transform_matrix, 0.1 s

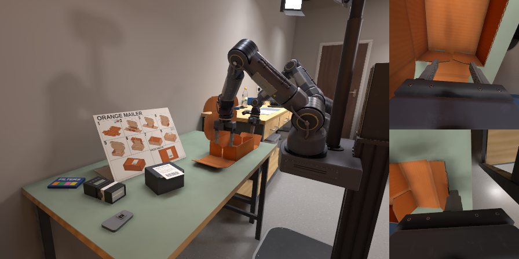R 457 -307 55, 1 20 -98, -1 -98 -20, 0. L 450 126 93, 0 0 -100, -100 -1 0, 74. Base. Camera -46 1089 415, 57 -79 -23, -81 -59 2
right matrix: 1.000 -0.012 0.009 0.457 -0.014 -0.980 0.196 -0.307 0.006 -0.196 -0.981 0.055; gripper: 0.000
left matrix: 0.011 -1.000 0.000 0.450 -1.000 -0.011 -0.003 0.126 0.003 0.000 -1.000 0.093; gripper: 0.074
base: 0.000 0.000 0.000

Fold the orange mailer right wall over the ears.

right matrix: 1.000 -0.014 0.004 0.457 -0.014 -0.957 0.288 -0.268 0.000 -0.288 -0.958 0.055; gripper: 0.040
left matrix: 0.010 -1.000 0.002 0.449 -1.000 -0.010 -0.001 0.126 0.001 -0.002 -1.000 0.083; gripper: 0.075
